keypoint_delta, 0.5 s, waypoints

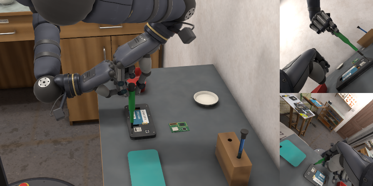R -23 467 708, -4 100 -2, -96 -4 -28, 2, tips 15 34 124, 16 57 125, 6 45 63, -10 43 56, -22 42 51. L -25 534 822, 85 49 19, -51 86 6, 0, tips 21 -44 80, 18 -48 125, 6 -43 74, -10 -40 67, -22 -39 60. Base. Camera 1489, 0 56 83, 100 1 0

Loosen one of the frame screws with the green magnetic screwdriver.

R498495500499500496506501509t504528488i506472486m500500501r500499500l500500500 L500500500t500500499i500500500m500500500r500500500l500500500 B500500500
